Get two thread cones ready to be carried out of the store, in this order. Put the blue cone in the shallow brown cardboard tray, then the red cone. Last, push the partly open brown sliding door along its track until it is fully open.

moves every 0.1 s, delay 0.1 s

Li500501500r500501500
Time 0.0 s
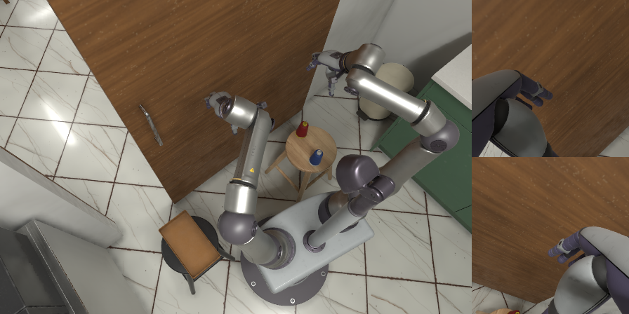C566 R577742430500600501454499589106t516488636i528615637m505616638r482616634 L495748395500600500545500411106t517512636i528385637m505384638r482384634

L503504503500501499500t500495501i500505501m500505500r500505500
L508510508500502498500i499507501
L514520513499503497500t500494501i499506501m500505500r500505500
L520529518499505496500t500495500i500505500m500505500r500505500
L524536520499506494500t500496500m500505500r500505500
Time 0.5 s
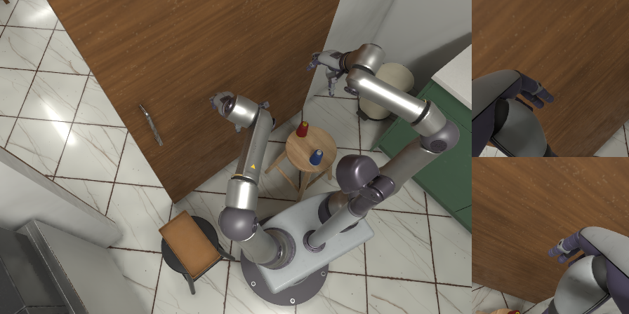C566 R577742430500600501454499589106t516488636i528615637m505616638r482616634 L499752398503600499543498410100t517507637i528392638m506389638r483389634

L527540519499506493500t500494501i500502500m500502500
L528543518498506493500t500480501i499510501m500506500
L528542517498506493500t499500500i500500499m500501500
L528543516499506493500t500505499i500498499
L529544515499506493500
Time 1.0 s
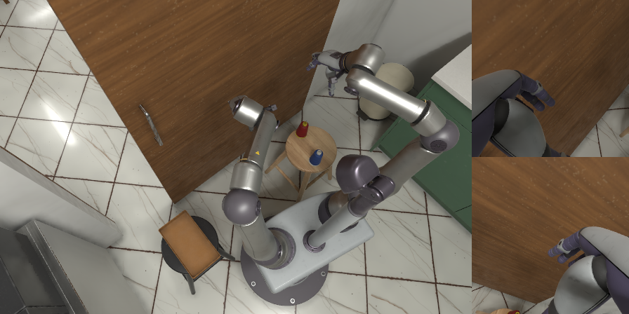C566 R577742430500600501454499589106t516488636i528615637m505616638r482616634 L515776409515599494531490405082t516495638i527398638m506395638r483394634

L530544514499506493500i500498500
L529543514499505493500
L529543514500505493500
L529544515500506493500
L529543515500506493500
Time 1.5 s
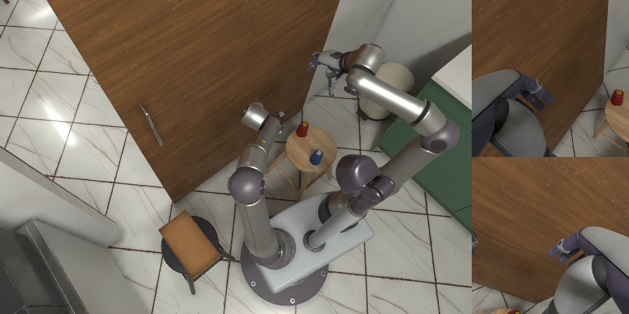C566 R577742430500600501454499589106t516488636i528615637m505616638r482616634 L532800416527596490519485403091t517502637i527395638m506394638r483394634

L529543516501505493500
L529542516502505493500
L529542516502505493500
L530543517501505493500
L529543517502506493500
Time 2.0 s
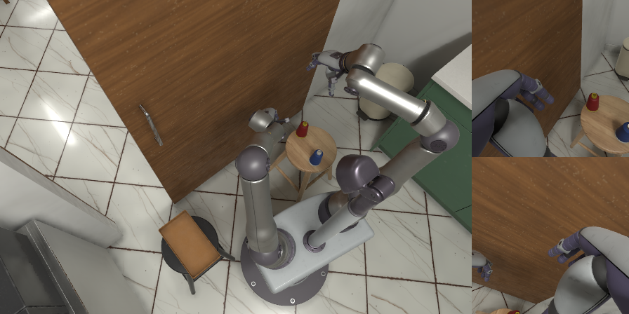C566 R577742430500600501454499589106t516488636i528615637m505616638r482616634 L548823424538592488507484402092t517502637i527395638m506394638r483394634

L529543516503505493500
L529543515503505493500
L530543515503505494500
L528542514503504493500
L530544513503504493500
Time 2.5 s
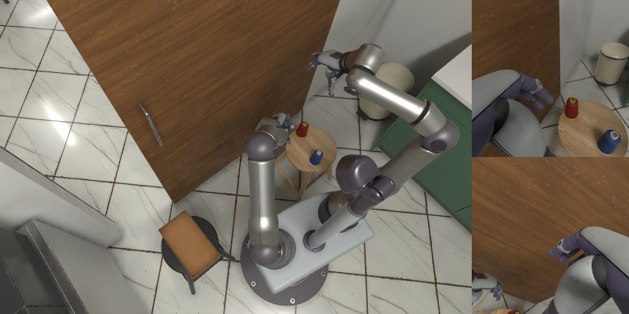C566 R577742430500600501454499589106t516488636i528615637m505616638r482616634 L565847432547587487495488401092t517502637i527395638m505394638r483394634

L529544510503504493500
L530546508503504493500
L529545507504504493500
L530546505504504494500
L529546503503503494500
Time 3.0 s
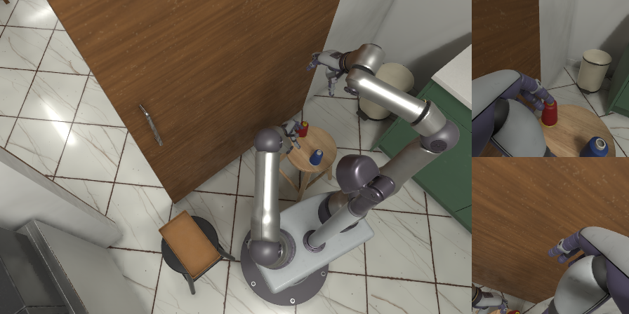C566 R577742430500600501454499589106t516488636i528615637m505616638r482616634 L581871436557581487486494401092t517502637i527395638m506394638r483394634

L529544502503503495500
L526540500503502496500
L522534499502501497500
L515524500501501498500
L509513501501500499500
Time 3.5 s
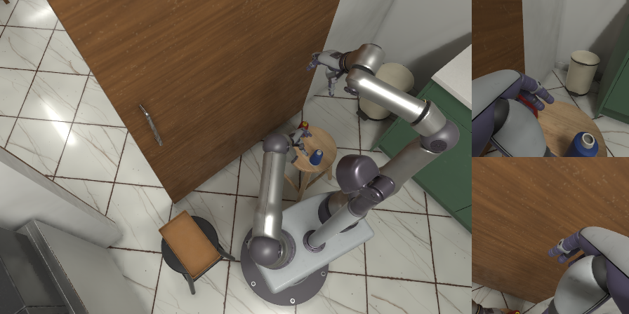C566 R577742430500600501454499589106t516488636i528615637m506616638r482616634 L595892436563577488481499402092t517502637i527395638m505394638r483394634

hold
L501501500
hold
L500500500i500501500m500501500
L502503500t500494500i499507500m500506500r501506500
L506509498t500489500i499512500m500512500r501512500
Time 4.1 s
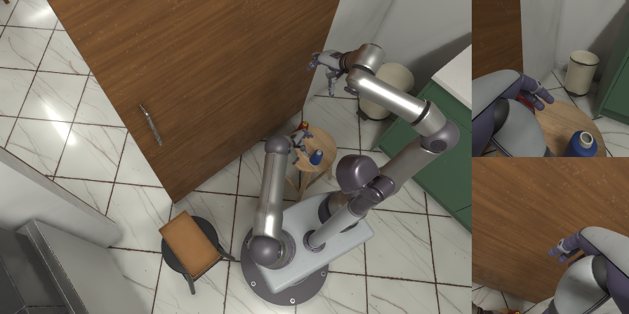C566 R577742430500600501454499589106t516488636i528615637m505616638r482616634 L597894436563577488482500402091t517502637i527395638m505394638r483394634

L511518496t500492500i499506500m500506500r501507500
L516526495t500489500i500506500m500503499r501506500
L518529494t500499500m500502500r500502500
L519530494t500495500i500504500r500503500
L519527495t501480498i499513499m500509499
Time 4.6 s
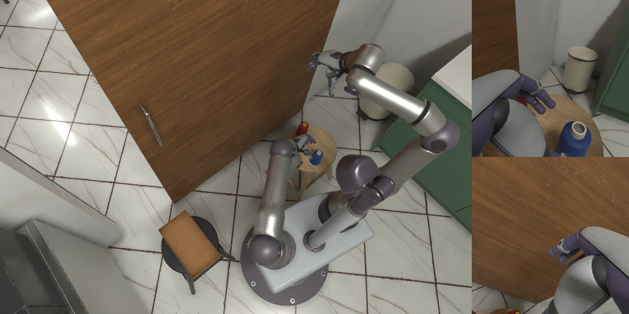C566 R577742430500600501454499589106t516488636i528615637m506616638r482616634 L603905434563577488481500402069t517490637i526406638m506403637r484404634

L517523496500500500500t499500500i500501500m500502500
L514518497t500505500
L511514498t499512500
L507509499t500505500i500497500
hold
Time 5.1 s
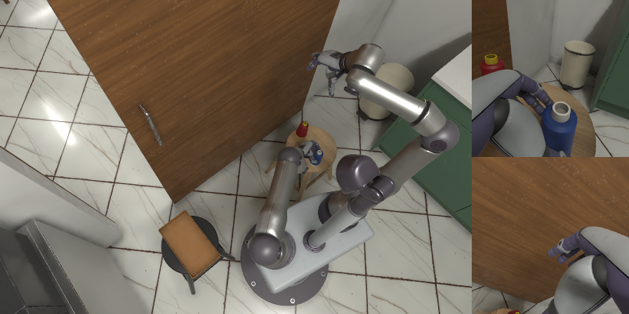C566 R577742430500600501454499589106t516488636i528615637m506616638r482616634 L612916432563577488481500402065t516489637i526408638m505407638r484406634

hold
hold
Lt500496500i500504500m500503500r500503500
Lt500495500i500505500m500505500r500505500
Lt500495500i500505500
Lt500496500i500505500m500505500r500505500
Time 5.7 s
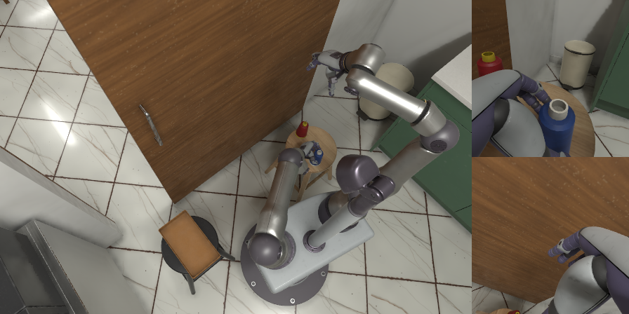C566 R577742430500600501454499589106t516488636i528615637m506616638r482616634 L612917432563577488481500402062t516488637i526410638m505409638r485408634

Lt500496500i500505500m500505500r500505500
Lt500496500i500505500m500505500r500505500
Lt500496500i500505500m500505500r500505500
Lt500496500i500505500m500505500r500505500
Lt500497500i500501500m500501500r501506500
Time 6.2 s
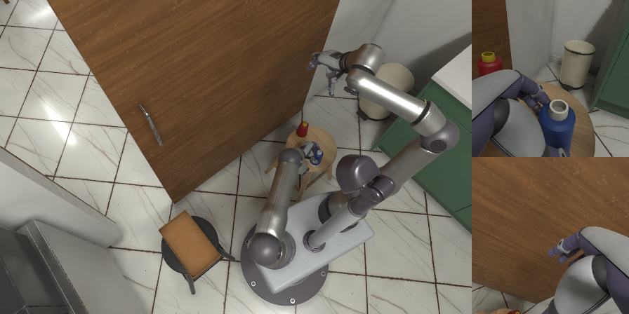C566 R577742430500600501454499589106t516488636i528615637m506616638r482616634 L612917432563577488481500402050t517483637i525417638m506416638r485416634

Lt501489498i500504499m500502499
Lt501482497i499508499m500503499
Lt501481496i499510498m500505498
L500499500t501481497i499512498m500508498r500502500
L500493500t501482497
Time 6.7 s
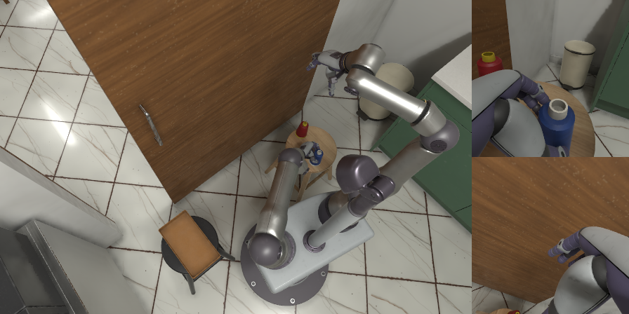C566 R577742430500600501454499589106t516488636i528615637m505616638r482616634 L612917432563577488481500402047t517481637i525417638m506416638r486422634

L501485500
L501478500i499512498
L500475500
L499479500
L500484500
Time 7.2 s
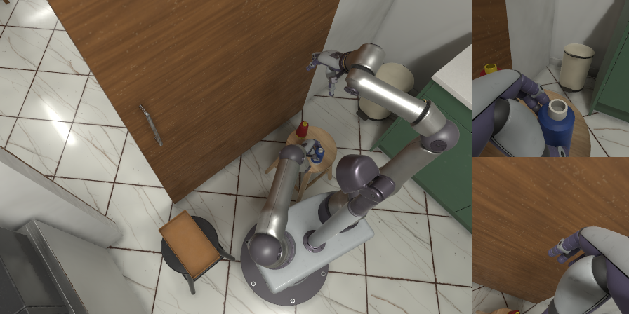C566 R577742430500600501454499589106t516488636i528615637m506616638r482616634 L612910432563577488482500402047t516481637i525418638m505416638r486423634

L500492500
hold
hold
L499500499
L491500497
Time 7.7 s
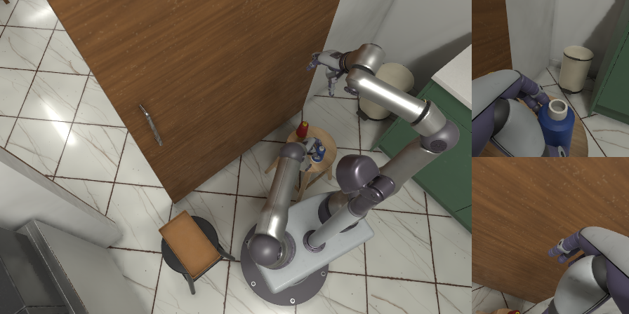C566 R577742430500600501454499589106t516488636i528615637m506616638r482616634 L612905432563577488481500402047t516481637i525418638m505416638r486423634

L481501494
L469501489500501500500
L459501483
L452501479
L450501477
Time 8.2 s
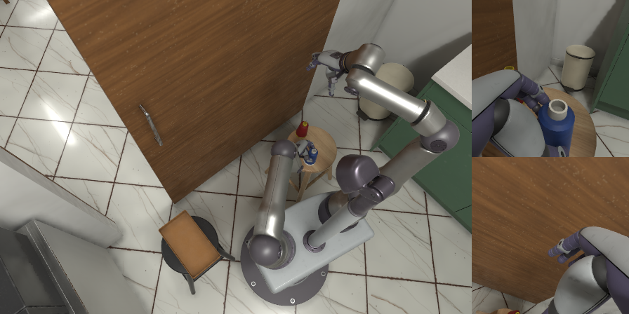C566 R577742430499600501454499589106t516488636i528615637m506616638r482616634 L602905428563577488481500402047t516481637i525418638m506416638r486423634

L451501476
L451501474
L451500473499499499500
L451499472499498499500
L452498471500498500500
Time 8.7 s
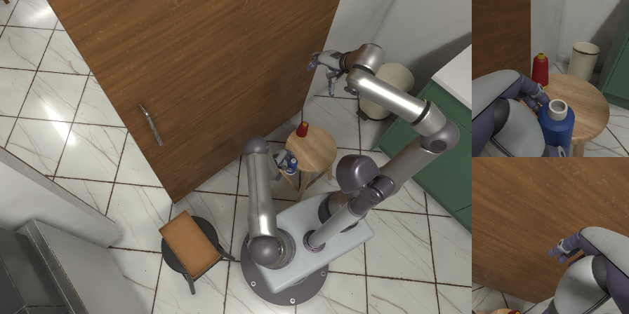C566 R577742430499600501454499589106t516488636i528615637m505616638r482616634 L573905414563577488482500402047t516481637i525418638m505416638r486423634

L453498471500498500500
L453498471499497500500
L452497469499496500500
L454497469500495500500
L454497469500494500500
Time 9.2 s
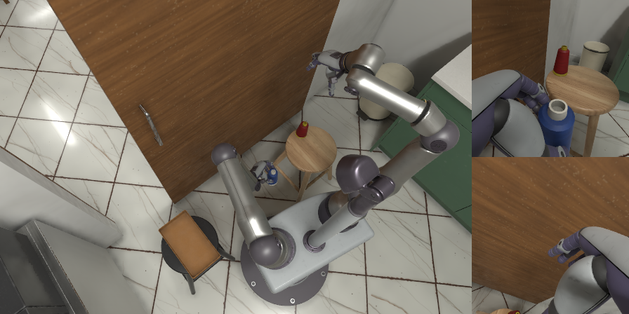C566 R577742430499600501454499589106t516488636i528615637m506616638r482616634 L547904398564577492488500401047t516481637i525418638m506416638r486423634

L454497469499494500500
L455496468499493500500
L455496467500491500500
L454496467500490500500
L455497467499490500500
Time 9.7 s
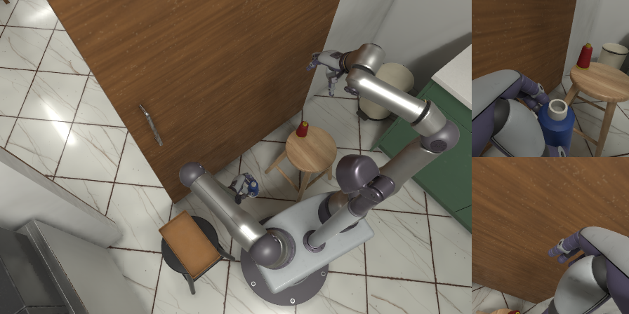C566 R577742430499600501454499589106t516488636i528615637m505616638r482616634 L521902382564577502502501400047t516481637i525418638m506416638r486423634

L456497465499489500500
L457497464500488500500
L457498463500487500500
L458498462500486500500
L460498460499486500500
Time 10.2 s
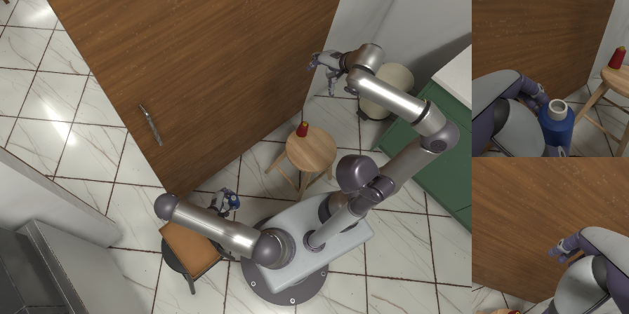C566 R577742430499600500454499589106t516488636i528615637m505616638r482616634 L500900366563577514521500402047t516481637i525418638m506416638r486423634

L461498458499486500500
L463498458500486500500
L465498456500485500500
L468498455500485500500
L469497453500485500500
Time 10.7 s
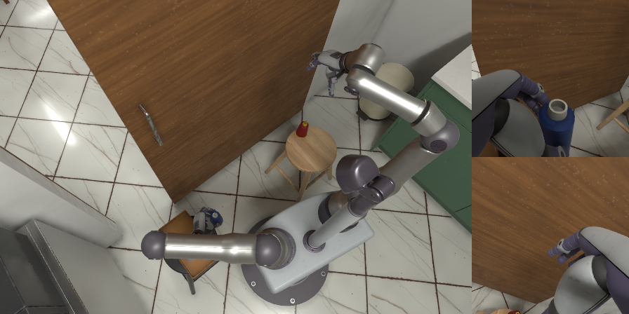C566 R577742430499600500454499589106t516488636i528615637m505616638r482616634 L476899342556577532549500413047t516481637i525418638m506416638r486423634

L471497451500486500500
L475497450500486500500
L478498450499486500500
L481499451499486500500
L484501456500488500500
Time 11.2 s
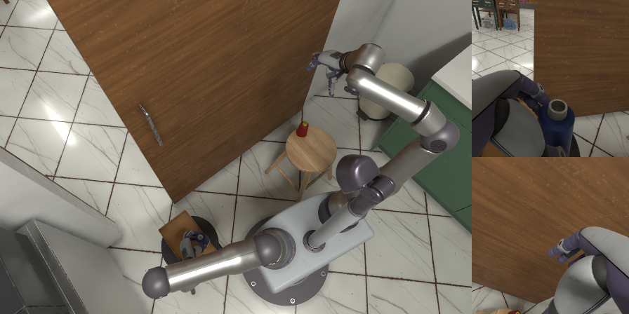C566 R577742430499600500454499589106t516488636i528615637m505616638r482616634 L461898316545577545571500429047t516481637i525418638m506416638r486423634

L489504467500491500500
L493507479500495500500
L497505491500498500500
L499502497
hold
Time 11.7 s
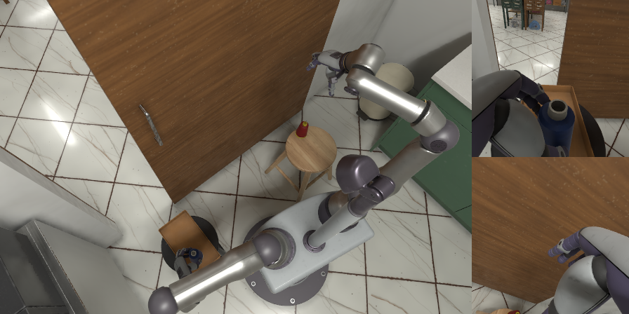C566 R577742430499600501454499589106t516488636i528615637m506616638r482616634 L455900301538577551580500440047t516481637i525418638m505416638r486423634

hold
L501506502
L502514503
L503521505
L504524505
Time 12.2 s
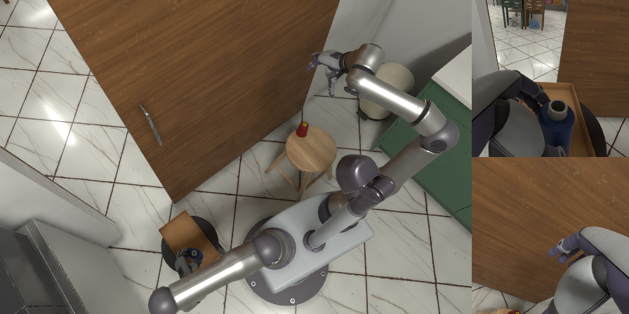C566 R577742430500600501454499589106t516488636i528615637m506616638r482616634 L455904302538577551580500440047t516481637i525418638m505416638r486423634

L503524505
L502522503
L501517502
L501512501
L500506500t503482497
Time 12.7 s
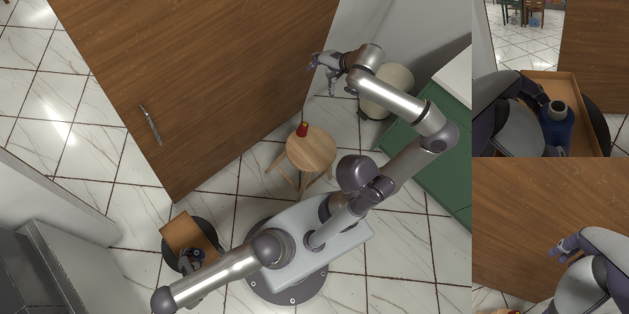C566 R577742430500600501454499589106t516488636i528615637m505616638r482616634 L457915304539577551580500440047t516481637i525418638m505416638r486423634

hold
hold
hold
Rt500505501i500495501m500494500r500495500 Lt500491499i500506499m500504499
Rm500490500 L500501499t499500500i500501500m500499500
Rt500506501i499494501m500495500r500495500 L500500499t500501500i500499500r500499500
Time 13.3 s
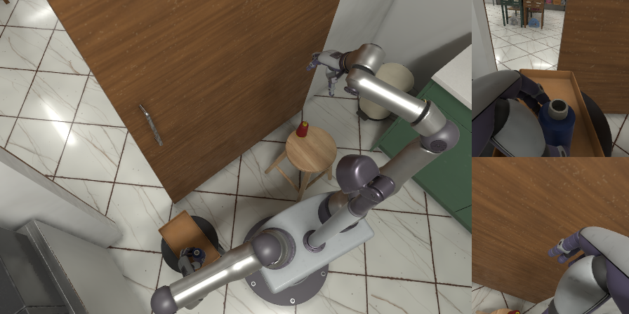C566 R577742430500600501454499589106t516489636i528614638m506615638r482615634 L456916304538577552580501440047t518481637i525418638m506416638r486423634

Rt500505500i500496500m500495500r500495500 Lt500501500i500498500m500498500r500498500
Rt500504500i500496500r500495500 L500500499t500502500i500498500m500498500r500497500
R500501501t500503501i500499500m500498500 L499498498t500503500i500498500m500497500r500496500
R501507505499501501500t500516502i499492501m500494500 L497492496t500508500i501492500m500492500r499487500
R502516510498502502500t500503500i500499500m500499500 L494484493t499512500i501487500m500487500r499484500
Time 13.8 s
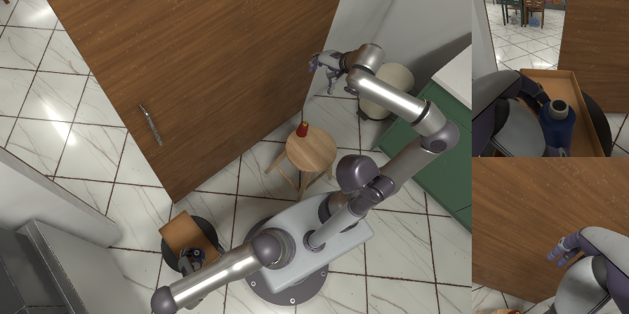C566 R577743430500600501454499589093t517497637i528606638m506606638r483607634 L456916304538577551580500440053t517484637i526415638m506413638r486420634

R505526516497503503500t500512501i500494501m500496500 L492476489t499515500i502483500m500484500r498481500
R507535520497503503500t500492498i500503499m500503500 L490471487t499517500i502483500m500483500r498481500
R508541522497504504500 L490470487t500512500m500489500r499486500
R509545521497505505500 L491471488r499491500
R510548520497505505500m500501500 L492475489500499501500
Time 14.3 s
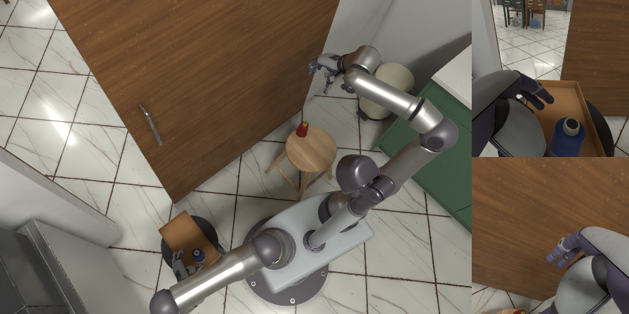C566 R580758439494600495458502591087t517501637i527604639m505605638r483606634 L452903298538577551580500440096t516505637i528393638m506392638r483394634

R511549519497504504500 L492479491
R511547517497504504500t500499500 L493483493
R511548517498505504500 L493484494
R511548517498505505500 L493487496500500501500
R512549517498504505500 L494489497
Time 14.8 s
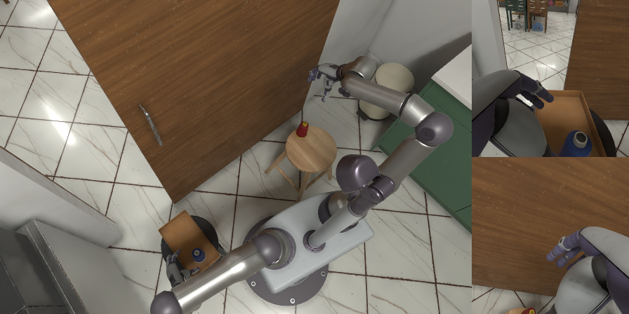C566 R585784448485598490466504594092t516497637i527605638m505606638r483606634 L448892294537577551580501441099t517507637i528391638m505391638r483390634

R512548517498504505500 L494491498
R512548517498504505500 L494493499
R512549517499504505500 L495494500
R513547517499504506500 L496494500
R514547518498504507500 L496495501
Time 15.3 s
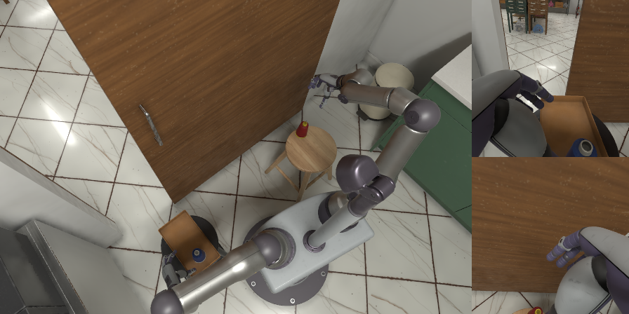C566 R590808457475596487472505596092t516497637i527605638m505606638r483606634 L445887293537578551580501440099t517507637i528391638m505391638r483390634

R515547519499505507500 L496496501
R516547518499505507500 L496496501
R517547518499505507500 L497496502
R517548517499505508500 L498495502
R516547516500505508500 L498495502500500499500
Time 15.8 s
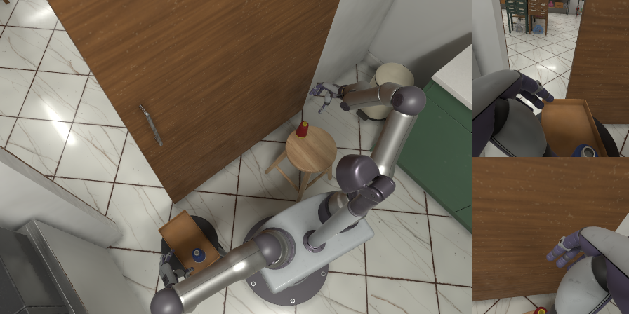C566 R598837466461591487480505598092t516497637i527605638m505606638r483606634 L442884293537578551580501440099t517507637i528391638m506391638r483390634

R517548514500505508500 L498495502
R517548512500506507500 L498496502
R518549510500506507500 L499495502
R517549508501506507500 L498494502500500499500
R516550507501506507500 L498493502
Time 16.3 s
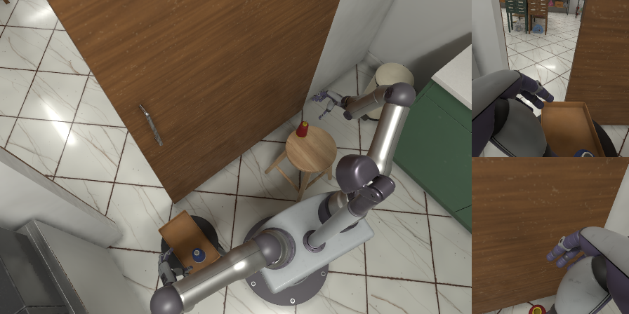C566 R606860473448585491488503599092t516497637i527605638m506606638r483606634 L441882294537577551580501440099t517507637i528391638m506391638r483390634

R513550506501505507500 L497493502
R510548504501505506500 L497492501
R505542502502505504500 L496493500
R500532502501503502500 L496494500
R496521502 L497495500
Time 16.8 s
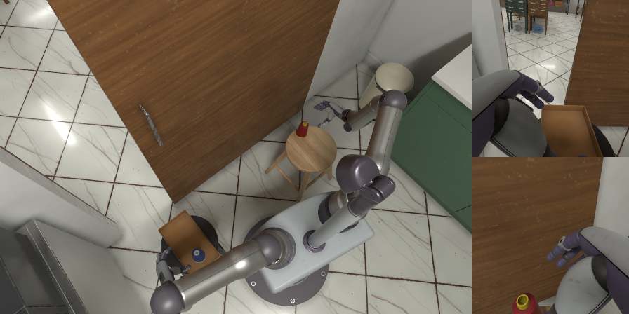C566 R613888477436577498498500600092t516497637i527605638m505606638r483606634 L440878295538577551580500440099t517507637i528391638m505391638r483390634

R497509501
R498503500
hold
R500500500
R500501500t500504500i500498500m500497500r500497500
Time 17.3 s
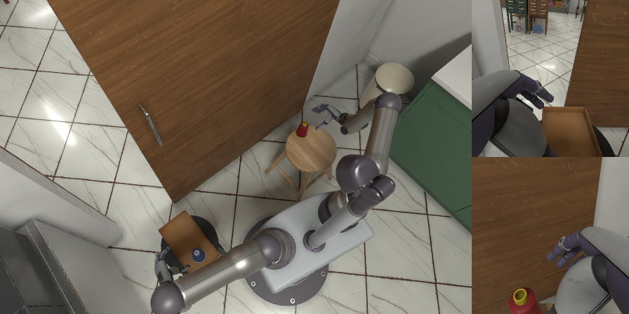C566 R611894477436577499499500600092t516497637i527605638m505606638r483606634 L439876295538577551580500440099t517507637i528391638m505391638r483390634

R497506500t500510500i499492500m500492500r501492500 L499500500
R493513500t500512500i499488500m500488500r501488500
R489521500t500506501i500497500m500498500r501494500 L500500500
R486528500t501519499i499490500m500494499r500495500
R483530500t500502500i500497500m500497500
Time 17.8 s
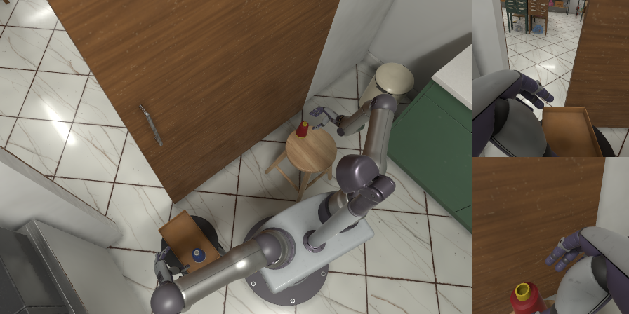C566 R608901477436577499498500600073t517508637i527596638m506598638r484596634 L439876295538577551580500440099t517507637i528391638m505391638r483390634

R483529500t500512499i499492500m500494500
R483525500t499493500i500501500m500499500
R485521500
R487516500
R490513500
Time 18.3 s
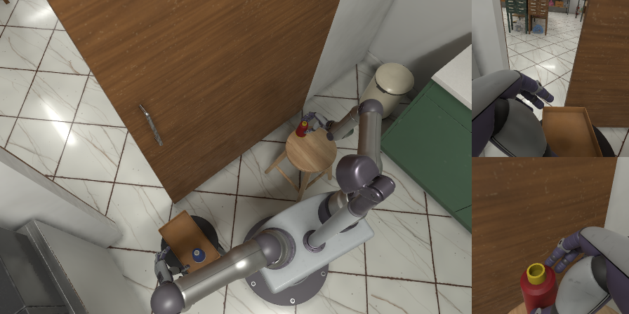C566 R600914477436577499498500600063t516513637i526592638m505593638r484594634 L439876295538577551580500440099t517507637i528391638m505391638r483390634

hold
R499502500
R500500500
hold
Rt501503500i500498500m500497500r500497500
Rt501505500i500496500m500495500r500495500
Rt500505500
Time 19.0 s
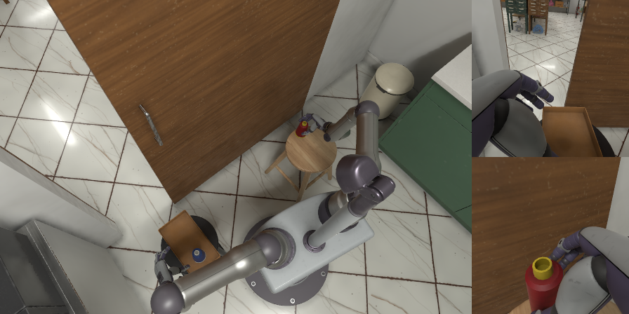C566 R597917477436577499499500600066t516510637i526592638m506593638r484594634 L439876295538577551580500440099t517507637i528391638m506391638r483390634

Rt500505500i500495500m500495500r500495500
Rt500504500i500495500m500495500r500495500
Rt500504500i500495500m500495500r500495500
Rt500504500i499494500m500495500r500495500
Rt500499500i499494500m500499500r500495500
